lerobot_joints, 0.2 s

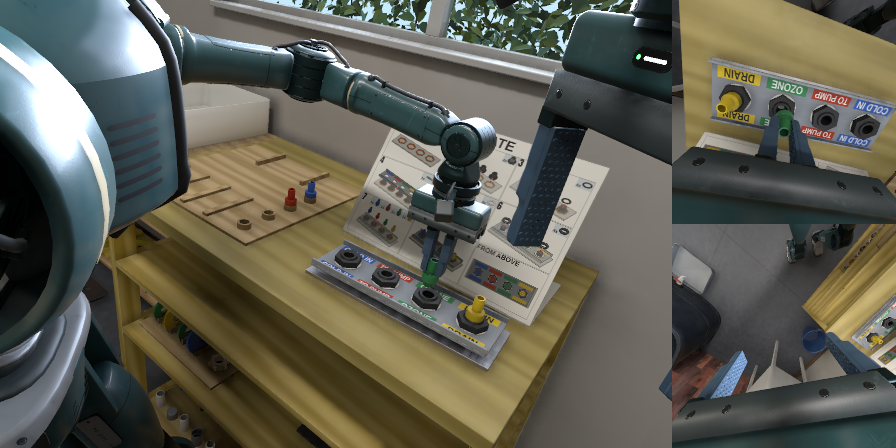R joints -17 132 36 106 -49 89 -144, 383 -291 1225, 0 0 -100, 0 100 0, 110. L joints 85 26 -93 78 87 -84 94, 535 124 959, 0 0 -100, -67 74 0, 15. Torso joints 450. Base. Camera 198 -449 1341, 24 85 -46, 97 -20 13
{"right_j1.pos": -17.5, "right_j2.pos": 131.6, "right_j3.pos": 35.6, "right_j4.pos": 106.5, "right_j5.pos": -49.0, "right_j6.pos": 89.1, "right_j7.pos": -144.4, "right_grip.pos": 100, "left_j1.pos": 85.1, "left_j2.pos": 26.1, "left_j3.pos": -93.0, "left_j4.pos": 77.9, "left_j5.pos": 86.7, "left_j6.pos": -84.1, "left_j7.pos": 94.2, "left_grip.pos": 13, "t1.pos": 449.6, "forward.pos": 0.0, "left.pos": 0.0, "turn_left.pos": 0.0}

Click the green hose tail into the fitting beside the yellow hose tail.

{"right_j1.pos": -17.4, "right_j2.pos": 131.6, "right_j3.pos": 35.6, "right_j4.pos": 106.5, "right_j5.pos": -49.0, "right_j6.pos": 89.1, "right_j7.pos": -144.4, "right_grip.pos": 100, "left_j1.pos": 84.2, "left_j2.pos": 25.0, "left_j3.pos": -93.1, "left_j4.pos": 76.4, "left_j5.pos": 85.9, "left_j6.pos": -83.1, "left_j7.pos": 93.9, "left_grip.pos": 7, "t1.pos": 449.8, "forward.pos": -0.1, "left.pos": 0.1, "turn_left.pos": 0.0}
